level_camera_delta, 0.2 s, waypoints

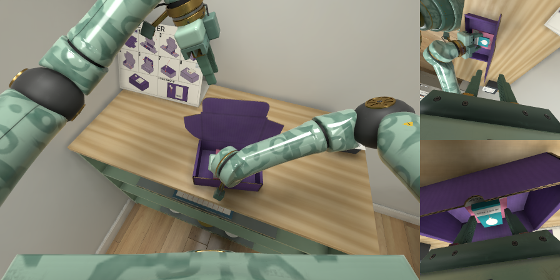R 58 552 290, 5 86 50, -99 -1 12, 63. L 5 260 372, 34 94 -6, 11 2 99, 35. Base. Head 0 55. Camera 1399, 0 82 57, 100 0 0

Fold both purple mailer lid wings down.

R500499500500500500500 L500502500 B500500500
